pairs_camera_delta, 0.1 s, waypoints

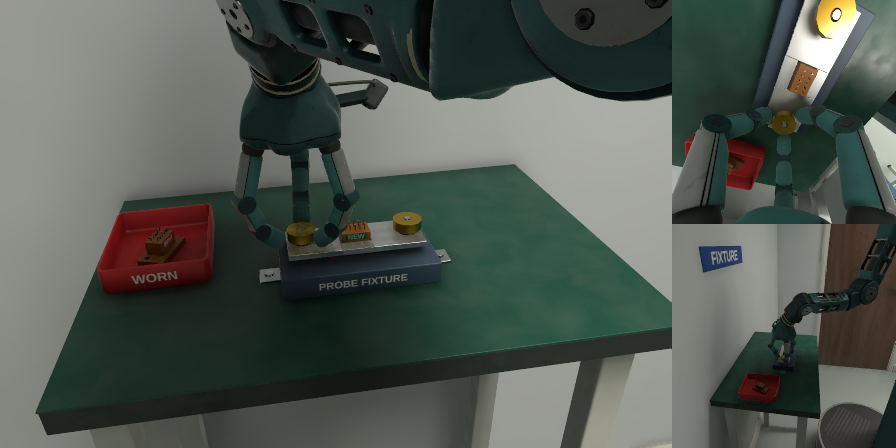R -36 3 556, 4 88 48, -1 48 -88, 34, tips 0 -26 152, 22 13 152, -22 13 152. Base. Camera 326, -4 -88 -48

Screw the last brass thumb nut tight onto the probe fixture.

position x=+1 y=+0 z=+0 rotation rx=-0.2 ry=-11.4 rz=-6.1 grip=-9 thumb thumb_x=+0 thumb_y=+5 thumb_z=+0 index index_x=-5 index_y=-3 index_z=+1 middle middle_x=+7 middle_y=-4 middle_z=+0 | base forward=+0 left=+0 turn_left=+0.0
